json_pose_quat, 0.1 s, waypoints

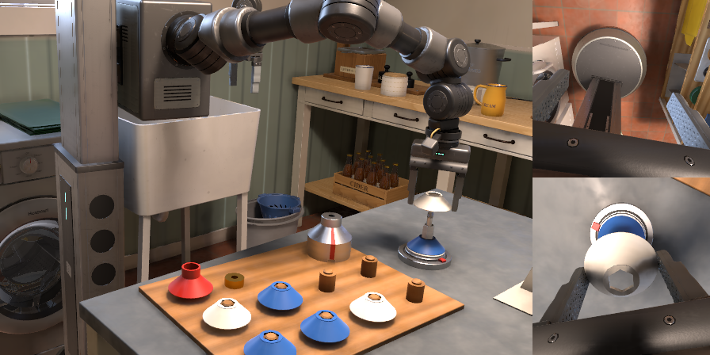R 394 -672 130, 0 0 -100, -64 77 0, 76. L 316 -17 263, 0 0 -100, 0 -100 0, 110. Base. Camera -537 -1473 536, 52 80 -30, 85 -53 6
{"right": {"position": [0.394, -0.672, 0.130], "rotation": [0.001, 0.339, -0.941, -0.001], "gripper": 0.076}, "left": {"position": [0.316, -0.017, 0.263], "rotation": [0.000, -1.000, 0.000, 0.000], "gripper": 0.110}, "base": [0.000, 0.000, 0.000]}

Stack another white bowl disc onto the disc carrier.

{"right": {"position": [0.394, -0.672, 0.127], "gripper": 0.070}}
